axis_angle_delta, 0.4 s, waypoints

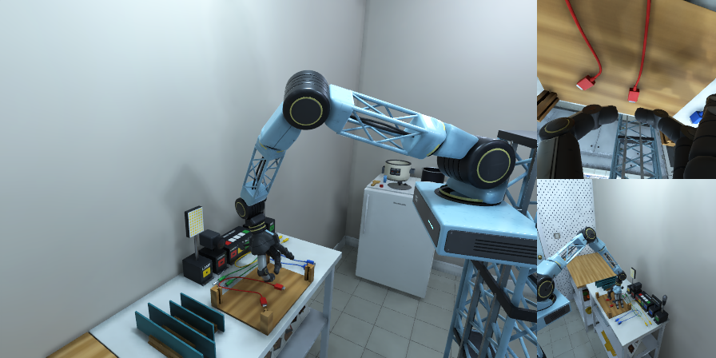R 620 23 66, -38 10 -92, -10 -99 -6, 24, tips 0 -25 158, 30 125 157, 0 23 160, -30 123 158. Camera 382 921 710, 27 -92 -28, -96 -29 1

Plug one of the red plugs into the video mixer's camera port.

position: -0.5 -1.2 -1.2; rotation: -0.38 0.33 -0.86 13.8; thumb: 0.0 0.1 0.0; index: 0.0 0.0 0.0; middle: 0.0 0.0 0.0; ring: 0.0 0.2 -0.2
